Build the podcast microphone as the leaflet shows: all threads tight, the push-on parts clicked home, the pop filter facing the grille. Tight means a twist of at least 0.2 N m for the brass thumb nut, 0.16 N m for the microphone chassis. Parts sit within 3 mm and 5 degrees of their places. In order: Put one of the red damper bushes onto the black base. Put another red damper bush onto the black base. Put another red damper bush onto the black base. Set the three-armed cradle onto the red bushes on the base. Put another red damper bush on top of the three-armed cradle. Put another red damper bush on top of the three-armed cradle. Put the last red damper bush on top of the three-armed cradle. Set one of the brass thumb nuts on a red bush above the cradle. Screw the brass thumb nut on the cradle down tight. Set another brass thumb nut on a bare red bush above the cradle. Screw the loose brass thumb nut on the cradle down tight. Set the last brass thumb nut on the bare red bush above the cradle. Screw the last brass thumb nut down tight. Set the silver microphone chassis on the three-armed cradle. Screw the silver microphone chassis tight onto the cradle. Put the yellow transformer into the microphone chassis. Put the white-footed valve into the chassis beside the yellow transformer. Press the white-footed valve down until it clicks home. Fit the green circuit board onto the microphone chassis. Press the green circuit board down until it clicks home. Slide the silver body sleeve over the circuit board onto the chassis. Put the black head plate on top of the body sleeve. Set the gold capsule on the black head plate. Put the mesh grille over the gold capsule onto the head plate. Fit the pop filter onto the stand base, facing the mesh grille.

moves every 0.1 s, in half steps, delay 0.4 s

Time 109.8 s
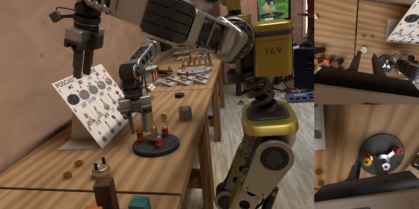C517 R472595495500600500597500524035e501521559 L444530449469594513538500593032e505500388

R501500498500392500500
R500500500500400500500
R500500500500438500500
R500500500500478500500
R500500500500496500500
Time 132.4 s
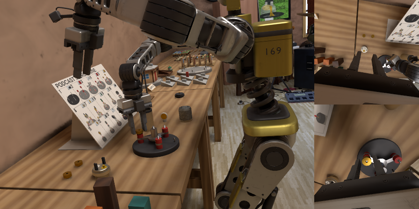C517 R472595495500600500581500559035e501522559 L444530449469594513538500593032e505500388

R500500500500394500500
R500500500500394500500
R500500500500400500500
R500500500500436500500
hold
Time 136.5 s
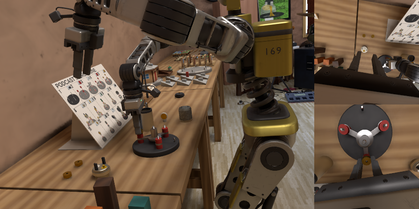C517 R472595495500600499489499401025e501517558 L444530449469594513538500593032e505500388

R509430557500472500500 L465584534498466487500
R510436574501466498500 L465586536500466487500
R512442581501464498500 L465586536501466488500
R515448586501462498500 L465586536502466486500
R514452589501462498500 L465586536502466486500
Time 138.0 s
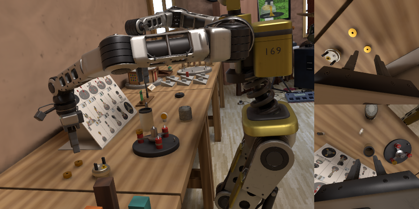C517 R479558545502600501557500418037e522501601 L420596473500600500458501591047e474519431

R512454593502464499500
R514456594502464499500
R513458591502462499500
R512458589502462499500
R511460584502464501500e537494515
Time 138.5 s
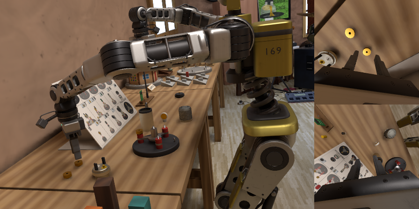C517 R483546570502600502582500442037e537500614 L420600473500600500458500591047e474521432

R513464579502464501500e536486511
R509476561502468499500e526486505
R505486539502476499500
R501494517502486501500
hold
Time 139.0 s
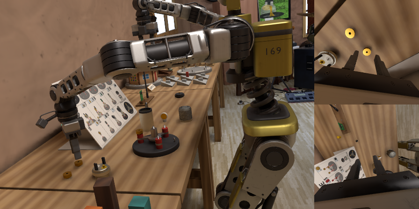C517 R486534594501600504596500473037e549500620 L419600473500600500458500591047e474521432

R500500500
hold
L500502500
L500516500
L498530499
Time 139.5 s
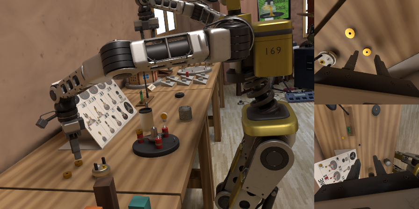C517 R488531603500600505600500491037e553498621 L419600473500600500458500591047e474521432

L498536501
L499532502
L499522502
L500514500
L500506500
hold
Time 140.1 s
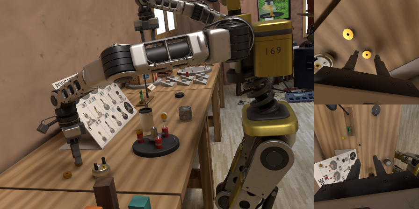C517 R488531603500600506600500491037e553498621 L419605473500600500458500591047e474524433

L500500500500498500470
hold
hold
hold
hold
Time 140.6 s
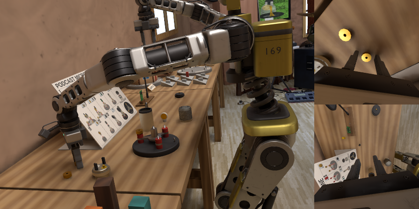C517 R488531603500600506600500491037e553498621 L419609473500600500458500591047e474526434

hold
L506472500500504500490
L518444501500510500500
L547432503500518500500
L577440506498524499500e516440446
L595452509500528500500
L604464509501528498500
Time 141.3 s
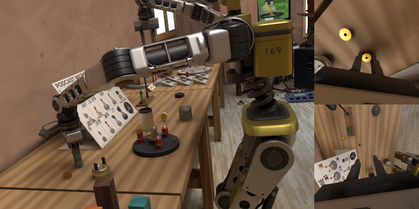C517 R488531603500600506600500491037e553498621 L419608473500600500457500590024e474525433

L606470508499526498500
L606470508499526498500
L605470510501528498500
L605470510501528498500
L606472508500528500500e516476482
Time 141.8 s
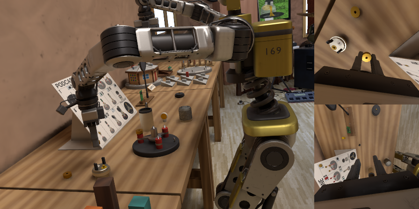C517 R488531603500600506600500491037e553499621 L437593475499600500476500597024e478512419

L605474510500528500500
L605486510501530498500
L599502510499530498500
L567526505499520498500
L532544503501510498500
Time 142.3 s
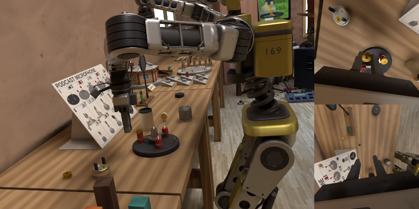C517 R488531603500600506600500491037e553498621 L468584477499600500504500600024e484506410

L510534501
L502512501
hold
L500500500
L500502500
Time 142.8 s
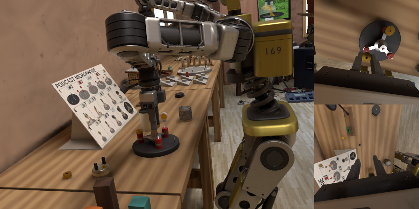C517 R488531603500600506600500491037e553498621 L488586479500600499524501597024e483507412

L500510500
L501516498
L501520498e496502505
L500518500
L499516502
L500514500
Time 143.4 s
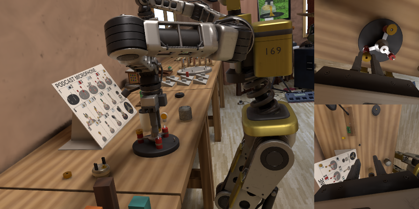C517 R488531603500600506600500491037e553498621 L489590479500600500524500597024e482508412

L500508500
L500502500
hold
hold
L500502500500536500500
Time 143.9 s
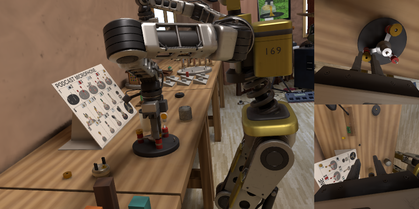C517 R488531603500600506600500491037e553498621 L489595479500600500524500597024e481510413

L500502500500572500500
L500502500500588500500
L500502500500590500500e499492504
L500502500500590500500
L500502500500588500500
L500502500500588500500
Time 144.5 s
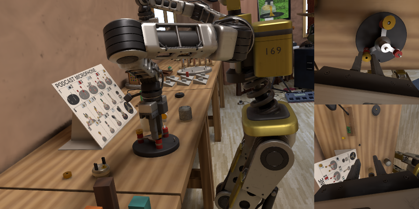C517 R488531603500600506600500491037e553498621 L489595479500600500555500584024e481510413

L500502500500584500500e499490504
L498502499500554500500
hold
hold
hold
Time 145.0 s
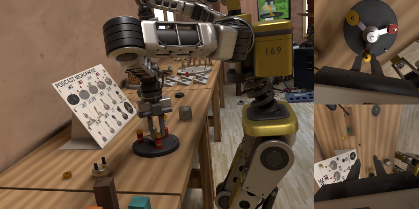C517 R488531603500600506600500491037e553498621 L489595479500600500598500518024e481508414

L498502499500500500511
hold
hold
hold
L500500500500476500500
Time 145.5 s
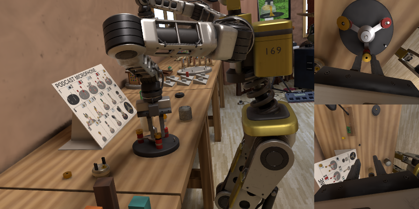C517 R488531603500600506600500491037e553498621 L489595479500600500600500502025e481507415

L500500500500434500500
L500500500500404500500
L500500500500396500500e501504498
L500500500500394500500
L500500500500394500500
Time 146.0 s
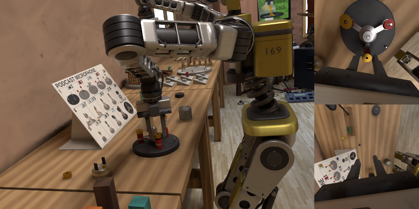C517 R488531603500600506600500491037e553498621 L489595479500600500599500515035e481507415

L500500500500394500500
L500500500500394500500e501504498
L500500500500394500500
L500500500500394500500
L500500500500394500500
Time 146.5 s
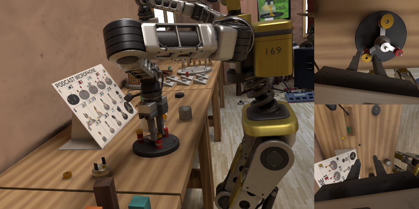C517 R488531603500600506600500491037e553498621 L489595479500600500544500590035e481510413

L500500500498394499500e499504498
L500500500500392500500
L500500500500392500500
L502500501500394500500e501506498
L500500500500394500500
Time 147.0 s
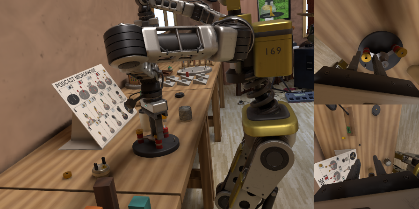C517 R488531603500600506600500491037e553499621 L489595479500600500450500587035e481512412

L500500500500394500500
L500500500500394500500e501504498
L500500500498394499500
L500500500498394499500
L500500500499394502500
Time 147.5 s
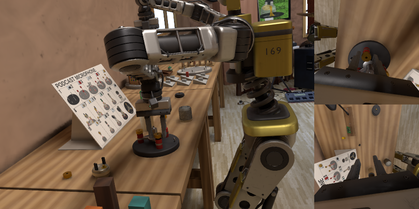C517 R488531604500600506600500491037e553499621 L489595479500600500400500506035e482514412

L500500500499394502500e500504500
L500500500500394500500
L500500500500394500500
L500500500500394500500
L500500500500394500500e501504496
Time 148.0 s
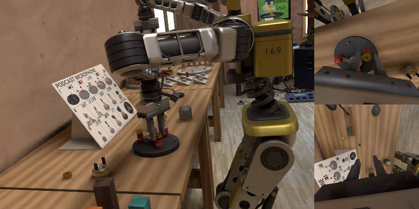C517 R488531603500600506600500491037e553498621 L489595479500600500439500420035e482516411

L500500500500394500500
L500500500500394500500
L500500500500416500500
L500500500498458499500
hold
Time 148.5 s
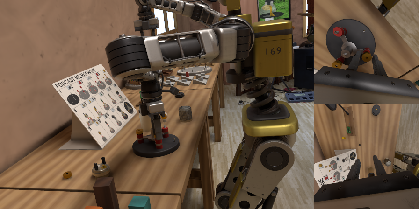C517 R488531603500600506600500491037e553499621 L489595479500600500532500405035e482518410

L500500500500500500500
L500500500
L500500500500500500482
hold
hold
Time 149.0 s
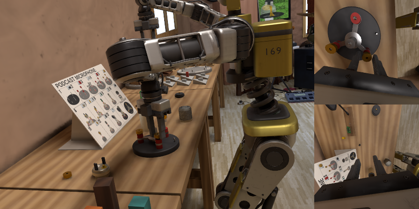C517 R488531603500600506600500491037e553499621 L489595479501600499572499431035e482520410

hold
L499500502500524500500
L499500502502566501490e499490502
L499500502502596501500
L499500502500606500500
L499500502500606500500e498490501
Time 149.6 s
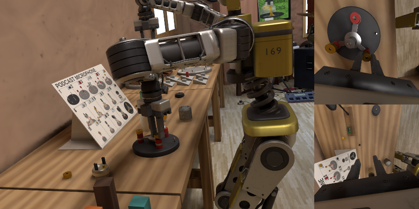C517 R488531603500600506600500491037e553499621 L489595478501600499572499431024e482520410

L499500502502606501500
L499500502500606500500
L499500502500606500500e498492506
L499500502502606499500
L500500500501608498500e499488502
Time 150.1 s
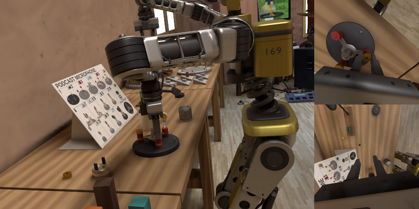C517 R488531603500600506600500491037e553498621 L489595478500600499501499400024e482518411

L500500500501608498500
L500500500501606498500
L499500502501606498500e499492504
L500500500501606498500
L498500499501606498500
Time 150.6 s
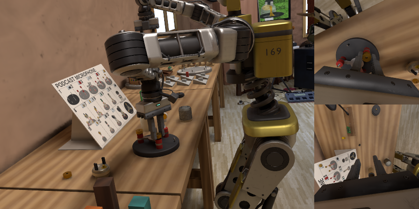C517 R488531603500600506600500491037e553499621 L489595479500600499417500444024e482515411

L498500499501606498500e500488506
L498500499501606498500
L498500501500606500500
L498500501500606500500
L498500501500606500500e498488506
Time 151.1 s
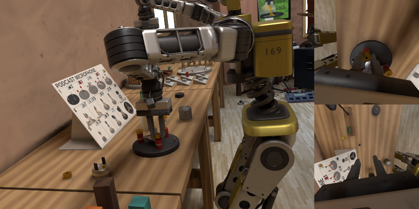C517 R488531603500600506600500491037e553499621 L489595479500600500407500538024e481514412

L498500501500606500500
L498500501500606500500
L498500501500606500500
L498498501500608500500e499488504
L498498501500608500500
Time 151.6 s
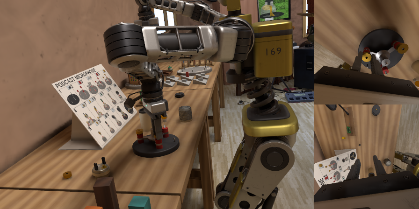C517 R488531603500600506600500491037e553499621 L489595479500600500479500598024e481511413

L498498501500606500500
L498498501500606500500e500490506
L498498501500606500500
L498498501500582500500
L499498502500542500500
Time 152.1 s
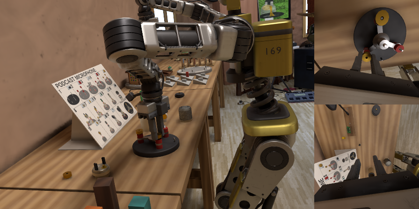C517 R488531603500600506600500491037e553498621 L489595478500600500570500571024e481509414

hold
hold
L499498502500498500511
hold
hold
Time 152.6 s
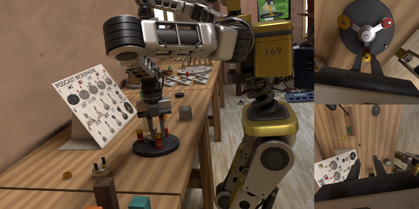C517 R488531603500600506600500491037e553499621 L489595478500600500600500503024e481508415

hold
L500500500500492500500
L500500500500456500500
L500502500500418500500e499502502
L501502498500398500500
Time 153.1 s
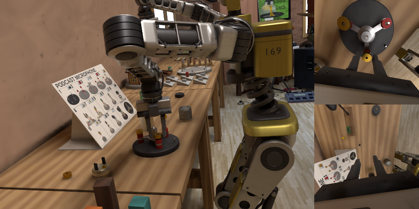C517 R488531603500600506600500491037e553499621 L489595479500600500600500502035e481508415

L500500500500394500500
L500500500500394500500
L500500500500394500500e500504500
L500500500500394500500
L500498500500394500500
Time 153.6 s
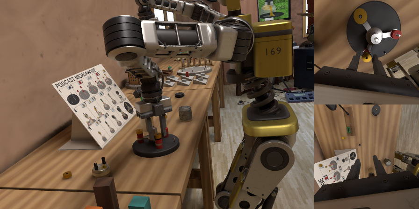C517 R488531603500600506600500491037e553499621 L489595479500600500586500550035e481508414

L500500500500394500500
L500500500500394500500e501508498
L500500500500394500500
L500500500500394500500
L500500500500394500500e501504498
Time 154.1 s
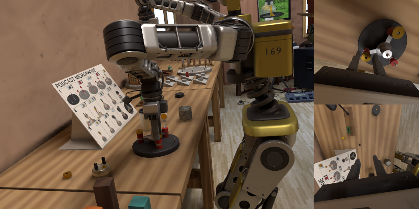C517 R488531603500600506600500491037e553499621 L489595479500600500506500600035e481510413

L500500500500394500500
L500500500499394502500
L500500500499392502500
L500500500500394500500e501506498
L500500500500394500500
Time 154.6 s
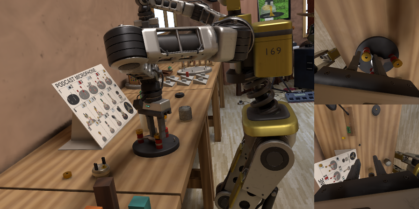C517 R488531603500600506600500491037e553499621 L489595479501600500421501561035e481513412

L500500500500394500500
L500500500500394500500e501506496
L500500500500394500500
L500500500500394500500
L500500500500394500500e501506496
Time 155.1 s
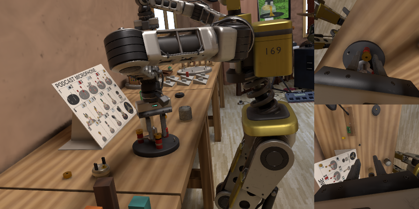C517 R488531603500600506600500491037e553498621 L489595479500600500405500468035e481515412

L500500500499394502500
L500502500499394502500
L500502500500394500500e501508496
L500500500500394500500
L500498500500400500500
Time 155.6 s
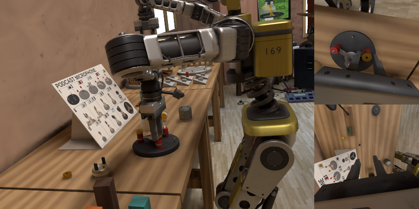C517 R488531603500600506600500491037e553498621 L489595479501600500474500403035e482517410

L500500500500436500500
hold
L500500500
hold
L500500500500500500482
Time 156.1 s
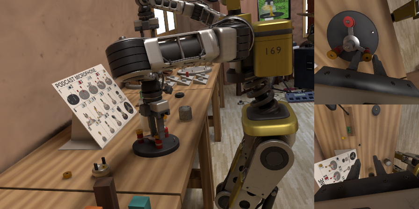C517 R488531603500600506600500491037e553498621 L489595479500600500565500424035e482520410

hold
hold
hold
L499500502500524500500
L499500502500566500500e498488501
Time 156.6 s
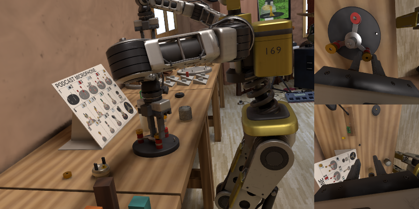C517 R488531603500600506600500491037e553498621 L489595478500600500572500431024e482520410

L499500502500596500490
L499500502500606500500
L499500502501606498500
L499500502501606498500e498488506
L499500502500606500500
